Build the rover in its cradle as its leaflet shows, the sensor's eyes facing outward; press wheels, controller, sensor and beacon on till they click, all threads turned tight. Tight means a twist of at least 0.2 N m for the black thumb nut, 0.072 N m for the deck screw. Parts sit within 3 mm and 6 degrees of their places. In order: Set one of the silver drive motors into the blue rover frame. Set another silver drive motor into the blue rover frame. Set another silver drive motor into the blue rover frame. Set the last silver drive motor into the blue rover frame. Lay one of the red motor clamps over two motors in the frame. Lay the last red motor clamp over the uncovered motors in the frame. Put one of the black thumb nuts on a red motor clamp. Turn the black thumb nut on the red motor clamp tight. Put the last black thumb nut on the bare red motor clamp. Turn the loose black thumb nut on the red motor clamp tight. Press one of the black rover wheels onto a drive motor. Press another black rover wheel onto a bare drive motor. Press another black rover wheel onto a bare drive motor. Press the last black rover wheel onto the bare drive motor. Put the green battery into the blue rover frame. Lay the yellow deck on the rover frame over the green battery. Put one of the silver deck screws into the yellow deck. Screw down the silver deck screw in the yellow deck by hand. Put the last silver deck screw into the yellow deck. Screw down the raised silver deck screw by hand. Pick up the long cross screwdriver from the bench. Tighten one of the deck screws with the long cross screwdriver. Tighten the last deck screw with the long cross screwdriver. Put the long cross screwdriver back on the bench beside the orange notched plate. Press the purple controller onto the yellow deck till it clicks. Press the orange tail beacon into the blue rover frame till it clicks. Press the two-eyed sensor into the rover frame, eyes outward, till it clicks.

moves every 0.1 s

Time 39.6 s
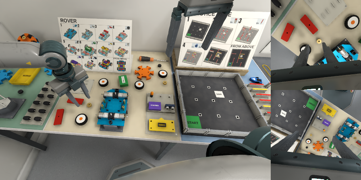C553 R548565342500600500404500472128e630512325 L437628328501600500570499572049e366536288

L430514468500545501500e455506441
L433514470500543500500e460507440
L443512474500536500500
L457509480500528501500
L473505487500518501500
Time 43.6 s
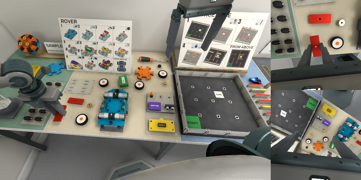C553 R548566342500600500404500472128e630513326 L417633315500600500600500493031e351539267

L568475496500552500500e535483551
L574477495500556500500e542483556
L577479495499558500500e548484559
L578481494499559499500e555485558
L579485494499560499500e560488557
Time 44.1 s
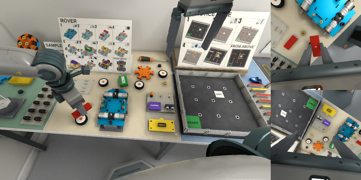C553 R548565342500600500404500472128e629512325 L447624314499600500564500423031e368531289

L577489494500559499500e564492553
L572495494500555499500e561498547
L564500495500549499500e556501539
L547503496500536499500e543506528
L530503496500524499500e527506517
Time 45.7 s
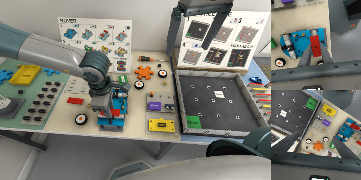C553 R547565342500600500404500472128e629512325 L476625312500600500493500400031e396531311

L499512499
L499513499
L499511499
L499508499
hold
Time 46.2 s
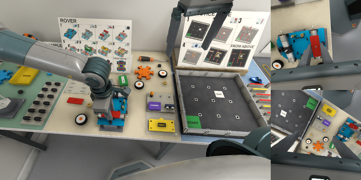C553 R547565342500600500404500472128e629512325 L476630312500600500493500400031e396535311

hold
hold
L500500499501500500510
hold
hold
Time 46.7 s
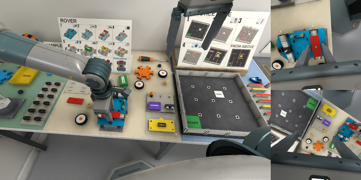C553 R547565342500600500404500472128e629512325 L476630312500600501493501400041e396535312

L499499499500500500500
hold
L499497499
L500493499
L500487499
L499482499
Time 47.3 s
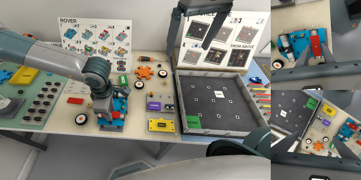C553 R547565342500600500404500472128e629512325 L476628312500600501493500400041e396534311

L494479501
L488480504
L475485512500501500500
L461492519500501500508e466493478
L448499525500502500500
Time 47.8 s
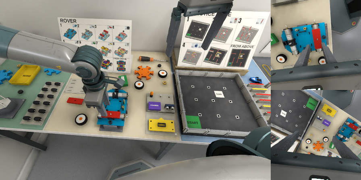C553 R547565342500600500404500472128e629512325 L469622316499600501492501400049e389529307

L441505528
L438511530500502500500
L437515530500502500500
L437519530500502500500
L438520530500502500500e471514474
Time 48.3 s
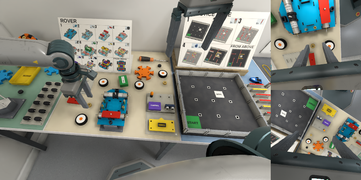C553 R548565342500600500404500472128e629513325 L445626328500600500489500401049e371533294

L441520529
L446518527501502500500
L457514520
L469510514
L482505508
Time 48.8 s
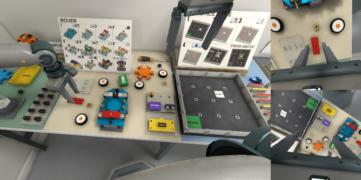C553 R548565342500600500404500472128e630512325 L425633338501600500487500401049e363538285

hold
hold
L500499499500500501500
hold
hold
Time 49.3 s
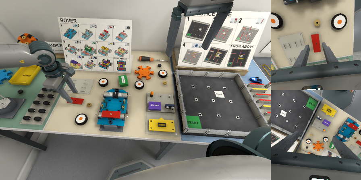C553 R548565342500600500404500472128e629512325 L423634339500600500487500401049e363538285

L500502499
L500506499
L499513498
L499518498
L499521498
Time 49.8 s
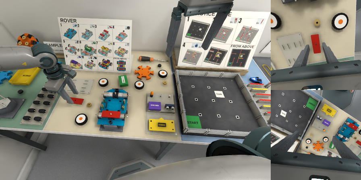C553 R548565342500600500404500472128e629512325 L422637339500600500487500401049e363540286

L499520498
L499516499
L499511499
L500506499
hold
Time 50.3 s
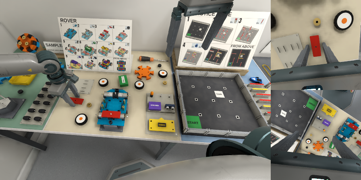C553 R548565342500600500404500472128e630512325 L422644339500600500487500401049e363544286

hold
hold
L500499499500501500460
L500499499500501500460
L500499499500500500469
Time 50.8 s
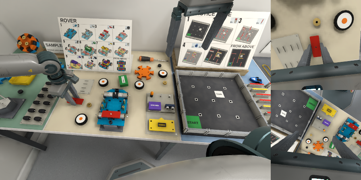C553 R548565342500600500404500472128e630512325 L422644339500600500486500401031e363544286

hold
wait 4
L499497499
L499494499
L500488499e501490501
L501481499e501487500
